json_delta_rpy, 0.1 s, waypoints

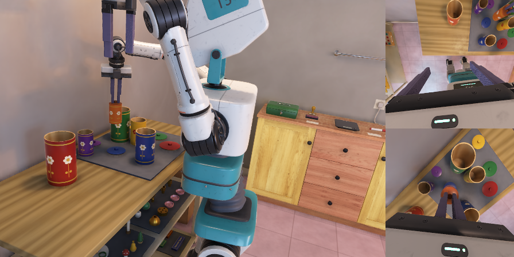R 569 -287 276, 9 -13 -99, -86 -51 -1, 14. L 360 97 554, 0 0 -100, 0 -100 0, 128. Base. Camera -73 972 676, 19 -92 -35, -97 -24 9

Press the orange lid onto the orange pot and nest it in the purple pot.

{"right": {"position": {"x": 0.0, "y": -0.2, "z": -0.1}, "rotation": {"roll": -0.1, "pitch": -0.1, "yaw": 0.0}, "grip": 0.00}, "left": {"position": {"x": -0.1, "y": 0.1, "z": -0.1}}}
